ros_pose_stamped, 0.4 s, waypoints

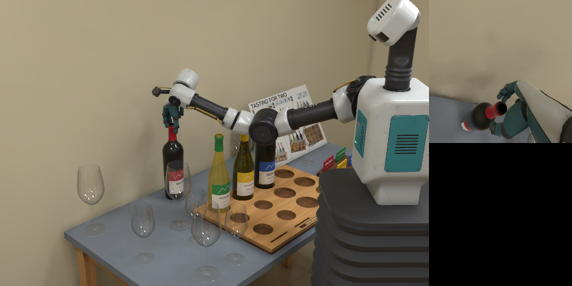R 612 -511 291, 0 0 -100, 43 -90 0, 51, tips 15 14 125, 24 80 125, 6 80 125, -10 40 66, -22 39 60. Base. Camera 475 1290 989, -1 -92 -39, -100 1 0
pose: {position: {x: 0.6123, y: -0.5109, z: 0.2913}, orientation: {x: -0.976, y: -0.220, z: -0.002, w: 0.001}}
gripper: {position: 0.0510}
thumb: {thumb_x: 0.0146, thumb_y: 0.0135, thumb_z: 0.1245}
index: {index_x: 0.0237, index_y: 0.0796, index_z: 0.1254}
middle: {middle_x: 0.0064, middle_y: 0.0795, middle_z: 0.1253}
ring: {ring_x: -0.0101, ring_y: 0.0403, ring_z: 0.0662}
little: {little_x: -0.0216, little_y: 0.0388, little_z: 0.0597}
base: {forward: 0.0000, left: 0.0000, turn_left: 0.000}

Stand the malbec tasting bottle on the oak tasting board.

pose: {position: {x: 0.6118, y: -0.5153, z: 0.2689}, orientation: {x: -0.976, y: -0.220, z: -0.002, w: 0.001}}
gripper: {position: 0.0512}
index: {index_x: 0.0233, index_y: 0.0794, index_z: 0.1253}
middle: {middle_x: 0.0064, middle_y: 0.0794, middle_z: 0.1253}
ring: {ring_x: -0.0101, ring_y: 0.0404, ring_z: 0.0663}
little: {little_x: -0.0213, little_y: 0.0388, little_z: 0.0598}
base: {forward: 0.0000, left: -0.0002, turn_left: 0.000}
